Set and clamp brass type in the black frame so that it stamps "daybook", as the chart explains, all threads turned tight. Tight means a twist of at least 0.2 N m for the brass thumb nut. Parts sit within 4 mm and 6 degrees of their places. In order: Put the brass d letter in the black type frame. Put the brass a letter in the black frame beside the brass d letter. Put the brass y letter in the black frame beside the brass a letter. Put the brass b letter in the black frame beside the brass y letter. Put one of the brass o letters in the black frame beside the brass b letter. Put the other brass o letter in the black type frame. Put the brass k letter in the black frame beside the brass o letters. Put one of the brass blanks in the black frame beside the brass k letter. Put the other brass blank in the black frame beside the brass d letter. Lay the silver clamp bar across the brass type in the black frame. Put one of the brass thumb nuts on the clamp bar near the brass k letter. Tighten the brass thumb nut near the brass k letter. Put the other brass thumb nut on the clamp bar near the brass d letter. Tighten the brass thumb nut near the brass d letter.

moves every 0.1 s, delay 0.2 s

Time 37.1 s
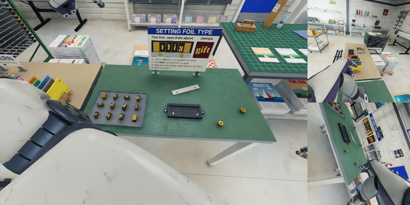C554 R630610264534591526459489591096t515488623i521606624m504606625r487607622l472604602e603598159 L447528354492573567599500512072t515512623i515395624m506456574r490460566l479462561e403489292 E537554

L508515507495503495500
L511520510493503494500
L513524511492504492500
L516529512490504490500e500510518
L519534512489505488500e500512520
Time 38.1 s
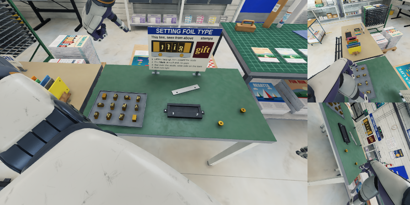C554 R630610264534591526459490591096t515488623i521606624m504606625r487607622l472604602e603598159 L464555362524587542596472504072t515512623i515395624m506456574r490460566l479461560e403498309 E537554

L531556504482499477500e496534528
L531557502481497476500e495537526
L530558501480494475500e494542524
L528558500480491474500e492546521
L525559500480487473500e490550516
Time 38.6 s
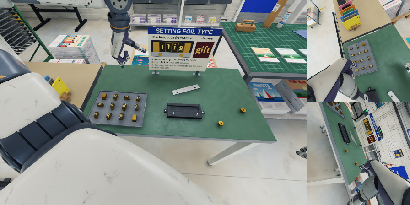C554 R630610264534591526459490591096t515488623i521606624m504606625r487607622l472604602e604598159 L480582363556581517578441521072t515512623i515395624m506456574r490460566l479461560e402514323 E537554

L521560501481482474500
L516562502481478474500
L509564504482474476500
L500565502481471477500
L495556492477472478500
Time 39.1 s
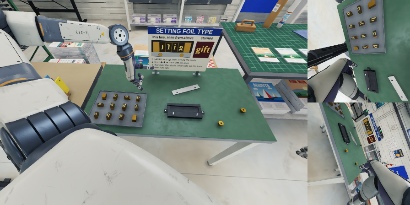C554 R630610264534591526459489591096t515488623i521606624m504606625r487607622l472604602e603598159 L490610363581556517536429560072t515512623i515395624m506456574r490460566l479461560e397539328 E537554

L497532479473481477500e480550478
L503505471472489475500e484539477
L506486472474494472500e487532477
L505475477476494469500e487534473
L503465488479491465500e488533471
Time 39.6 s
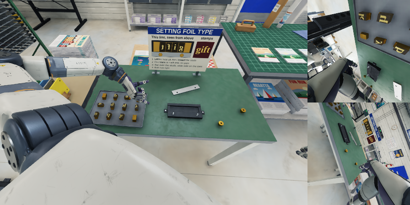C554 R630610264534591526459489591096t515488623i521606624m504606625r487607622l472604602e603598159 L491621354593527524487462592072t515512623i515395624m506456574r490460566l479461560e389561318 E537554

L505448503482487463500e491530473
L509425521484482462500e494526477
L509405533483480463500e497522482
L502397536482480463500e499522484
L490398533481483463500e501523484
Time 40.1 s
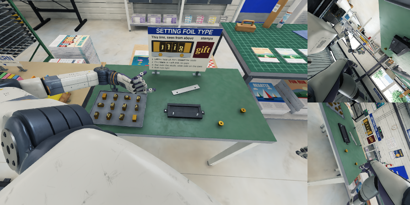C554 R630610264534591526459489591096t515488623i521606624m504606625r487607622l472604602e604598159 L494586362586482547453509588072t515512623i515395624m506456574r490460566l479461560e385574306 E537554

L478401528480487464500e502524484
L473395521477492464500e505523489
L476384507475500466500e507520496
L484380485475509471500e510516505
L489385463476517476500e511514509
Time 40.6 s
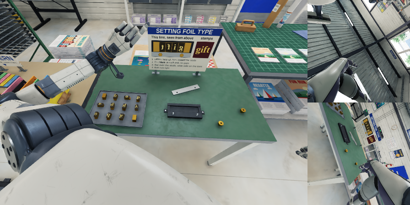C554 R630610264534591526459490591096t515488623i521606624m504606625r487607622l472604602e604598159 L484540373562463569459561568072t515512623i515395624m506456574r490460566l479461560e386584301 E537554

L490401445478523482500e512513511
L493426442480521489500e512511510
L500470468482508501500e509510506
L509518511484490515500e505507501
L513555544487478527500e502505497
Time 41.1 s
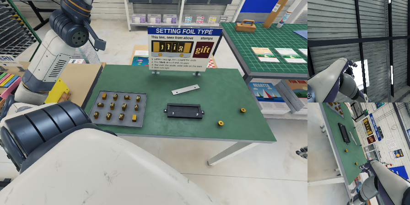C554 R630610264534591526459489591096t515488623i521606624m504606625r487607622l472604602e603598160 L481501354572474564492589546072t515512623i515395624m506456574r490460566l479461560e390589305 E537554

L512575554490476536500e499503494
L508583547492480540500e498502493
L502586535493485542500e497501493
L497586524493490543500e497501493
L493583515494495542500e498501494
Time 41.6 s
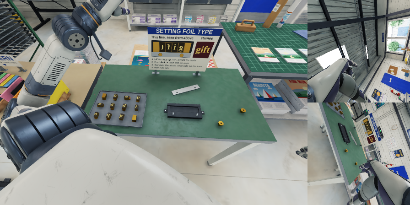C554 R630610264534591526459490591096t515488623i521606624m504606625r487607622l472604602e603598159 L484536375547520586433572519072t515512623i515395624m506456574r490460566l479461560e390590302 E537554

L489579508494500541500e498501494
L482575502492502536500e499503492
L475570498489502531500e498505489
L468567494485502526500e499508486
L466560491484502522500e499508485
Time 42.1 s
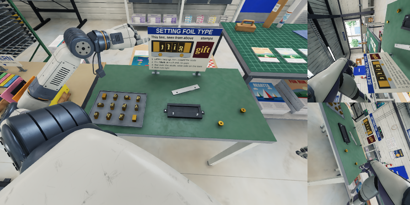C554 R630610264534591526459489591096t515488623i521606624m504606625r487607622l472604602e603598159 L476575379521553582403520512072t515512623i515395624m506456574r490460566l479461560e389592297 E537554

L466555488484502519500e500508484
L468550484484503517500e500507485
L470545481484504515500e500507486
L472539480485505513500e499506487
L475534480487505511500e500505488
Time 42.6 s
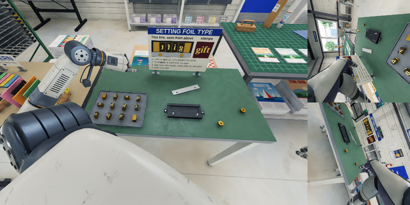C554 R630610264534591526459489591096t515488623i521606624m504606625r487607622l472604602e603598159 L458605371503578563402490517072t515512623i515395624m506456574r490460566l479461560e389597289 E537554

L478529480488505509500e500505489
L480525481489504508500e500504490
L483521482490504507500e500503492
L486517484492504506500e500502493
L489513487493504504500e500502494
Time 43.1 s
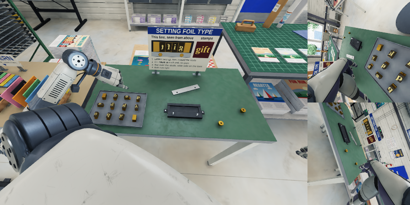C554 R630610264534591526459489591096t515488623i521606624m504606625r487607622l472604602e603598159 L448618361496588548406481527072t515512623i515395624m506456574r490460566l479461560e389599284 E537554

L491510490494503503500e500501496
L494507493496502502500e500501497
L496504495
L498502498499500501500
hold
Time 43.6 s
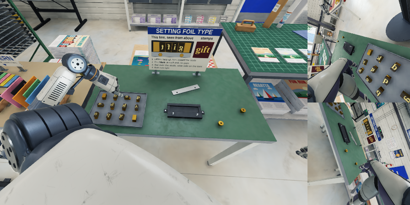C554 R630610264534591526459489591096t515488623i521606624m504606625r487607622l472604602e603598159 L445622357494590542408479532072t515512623i515395624m506456574r490460566l479461560e389600281 E537554

hold
hold
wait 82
L499503504498498500500t500490502i500516502
L498507508495494500500t500489502i500517502
L497509511492489500500t500488501i500515501
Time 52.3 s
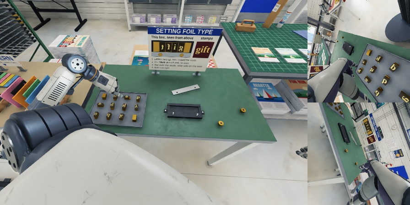C554 R630610264534591526459489591096t515488623i521606624m504606625r487607622l472604602e603598159 L444623357493591541407479531068t515510624i515398625m506456574r490460566l479461560e389600282 E537554

L496509512489485499500t500490500i500511500
L496509513485481499500t500491500i500511500
L496509515482477499500t500491500i500509500
L496509516479472499500t500490500i500504500
L495509517479469498500t500491500i500502500
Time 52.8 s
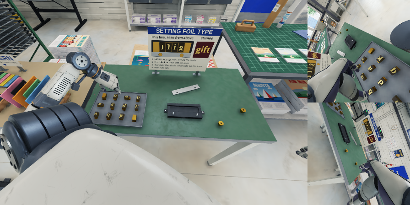C554 R630610264534591526459489591096t515488623i521606624m504606625r487607622l472604602e604598159 L442627362486597518402484509039t515493625i515421626m506456574r490460566l479461560e390598290 E537554

L494510517479467497500t500500499i501505499
L493511517481466497500t500491499i501515498m500500498r500499498l500499498
L493510516483465496500t500498500i500503500m499500500r500499500l500499499
L493511515486464495500t501487499i501508499m500500498r500499498l500499498
L492511514489462493500t500501500i500491501m500500501r500500501l500500501
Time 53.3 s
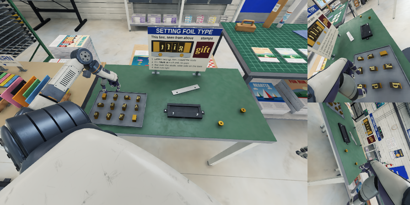C554 R630610264534591526459490591096t515488623i521606624m504606625r487607622l472604602e603598159 L439632369495597475412484456024t515482624i516430625m506456573r490460565l479461559e392597298 E537554

L492511513492462493500i499493500
L492511511496464492500
L493511508499467492500
L494511506502470491500
L495510505504473492500
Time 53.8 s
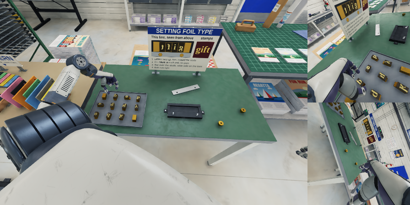C554 R630610264534591526459489591096t515488623i521606624m504606625r487607622l472604602e604598159 L437637374523593470446487417028t515483624i515423625m506456574r490460566l479461560e396605291 E537554

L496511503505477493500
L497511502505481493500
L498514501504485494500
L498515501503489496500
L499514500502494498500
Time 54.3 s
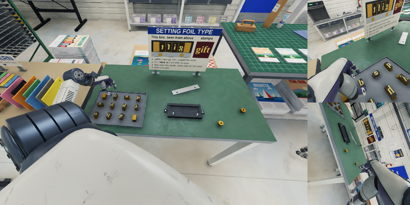C554 R630610264534591526459489591096t515488623i521606624m504606625r487607622l472604602e603598159 L436643377543590490481498402028t515483624i515423625m506456574r490460566l479461560e403615278 E537554

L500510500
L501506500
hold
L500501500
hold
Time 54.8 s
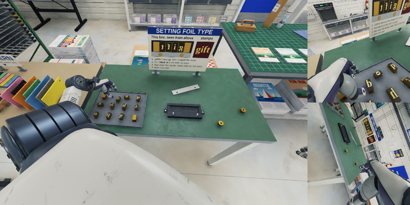C554 R630610264534591526459489591096t515488623i521606624m504606625r487607622l472604602e603598159 L436647377545589493484500401028t515483624i515423625m506456574r490460566l479461560e405617276 E537554

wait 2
L503495497t500496500i500502500
L507492494500502500500t500491499i501507499m500500498r500500498l500500498
L512494490500503500500t500496500i500502500m500500501r500501500l501500500
L514500488500504500500t500502500m500500501r500500501
L511506490500503500500l500500501
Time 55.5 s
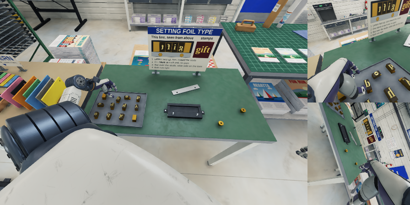C554 R630610264534591526459489591096t515488623i521606624m504606625r487607622l472604602e604598159 L438645375545589492482500402020t515477624i515428624m506456573r490460565l479461559e405617275 E537554

L506507495500503500500
L502506498
hold
hold
hold
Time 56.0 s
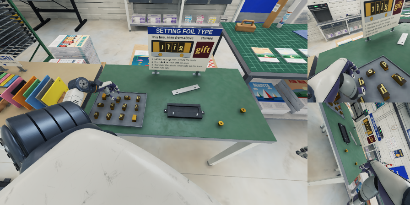C554 R630610264534591526459490591096t515488623i521606624m504606625r487607622l472604602e604598159 L441647372544589490478500402026t515482624i515425625m506456574r490460566l478461560e406618273 E537554

L501508500500499500500
L501516501500498500500
L500519501
L500515500
L500509500
L500505500
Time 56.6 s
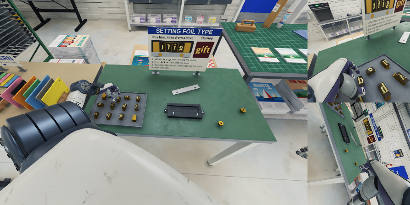C554 R630610264534591526459490591096t515488623i521606624m504606625r487607622l472604602e603598159 L441653372544589491480500402026t515482624i515425625m506456574r490460566l478461560e408619272 E537554

hold
hold
hold
Lt500495500i500504500
hold
Lt500495500
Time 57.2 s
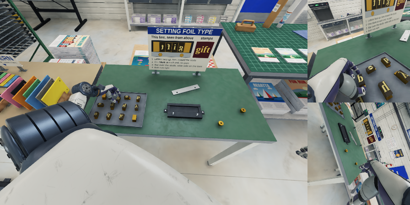C554 R630610264534591526459489591096t515488623i521606624m504606625r487607622l472604602e603598159 L441655372544589491480500402023t515480624i515427625m506456574r490460566l478461560e408620272 E537554

Lt500496500i500504500
Lt500501500i500504500
hold
Lt500496499m500500499r500500499
Lt501489498i501509498m500500497r500500497l501500498
Lt501482496i502515496
Lm500500497r500500497l501500497
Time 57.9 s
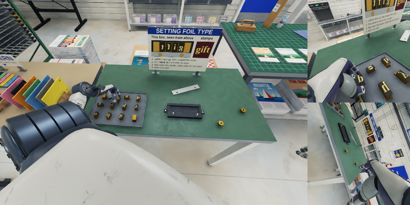C554 R630610264534591526459489591096t515488623i521606624m504606625r487607622l472604602e603598159 L441655372544589491480500402018t515476624i515431625m506456573r490460565l479461559e408620272 E537554

L500499500t501483496i502516495m500500497r500500497
L501492500m500500497r500500497l501500497
L502484499m500500497r500500497
L509475498i502516496m500500497r500500497l500500498
L519472497499500500500m500500497l500500498
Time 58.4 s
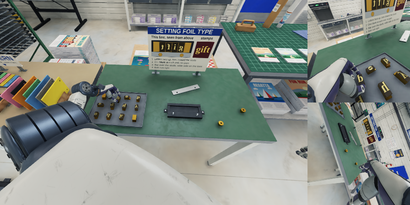C554 R630610264534591526459490591096t515488623i521606624m504606625r487607622l472604602e604598159 L442651372544589491480500402016t515476624i515432625m506456568r490460560l479461555e407619272 E537554

L535474495497499501500t502483496m500500497r500499497l500500498
L549480493495499502500
L562485491494498503500m500499498l500499498
L568489490493498503500
L572492489493498503500m500499498r499499499e528513527
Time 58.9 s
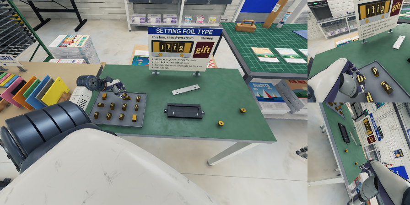C554 R630610264534591526459490591096t515488623i521606624m504606625r487607622l472604602e604598159 L459641369542590487482494402016t515475624i515432625m506456564r491459557l479460552e409620277 E537554

L572494489494498503500
L573495489496498502500r499499499l500499499
L573496489497498502500
L572497488498497501500
L573498488
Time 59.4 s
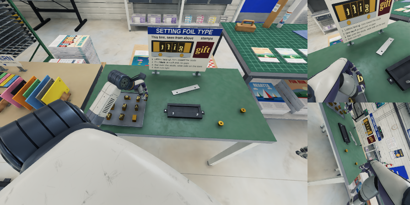C554 R630610264534591526459490591096t515488623i521606624m504606625r487607622l472604602e604598159 L494639364539590480486485402017t515475624i515432625m507455563r490458556l478459551e425626289 E537554

L573499487501497500500
L572500488502497499500
L569500488503497499500
L565502488505498498500e539501508
L558503489506498498500e527499509
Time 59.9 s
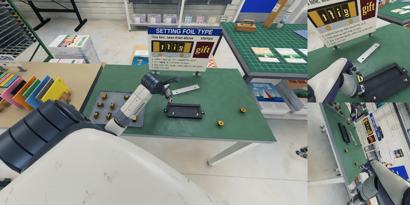C554 R630610264534591526459490591096t515488623i521606624m504606625r487607622l472604602e603598159 L529639358540590483491486401017t515475624i515432625m507455563r490458556l478459551e451631295 E537554

L551505490506498497500e518496512
L544507491506498496500e514496509
L536510493507498496500e508496510
L526514495506498497500e505498504
L516517497504499498500e502501498
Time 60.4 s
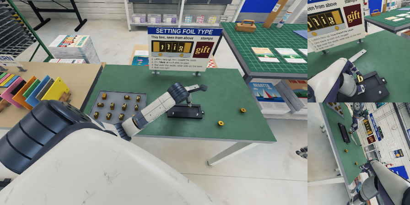C554 R630610264534591526459490591096t515488623i521606624m504606625r487607622l472604602e603598159 L554642354544590494494496400017t515475624i515432625m507455563r490458556l478459551e460630300 E537554

L507515498e501502495
L502511499e499502496
L500505500e499500498
L500503500e499500499
hold
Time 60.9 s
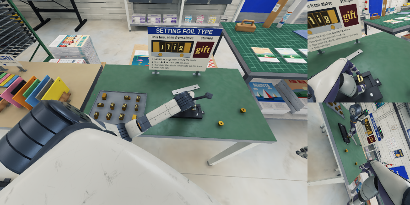C554 R630610264534591526459489591096t515488623i521606624m504606625r487607622l472604602e604598159 L558648353546589498495500400017t515475624i515432625m507455563r490458556l478459551e461630299 E537554

hold
hold
L499504498e497500501
L500508497501499500500e495499503
L500508499
L500504502
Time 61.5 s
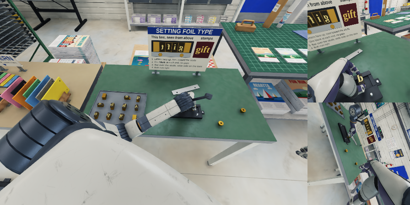C554 R630610264534591526459489591096t515488623i521606624m504606625r487607622l472604602e603598159 L558649353545589498495500400017t515475624i515432625m507455563r490458556l478459551e460630299 E537554

L500503502t500484496r500499500
L500504501
L500503500
L500502500
L500501499
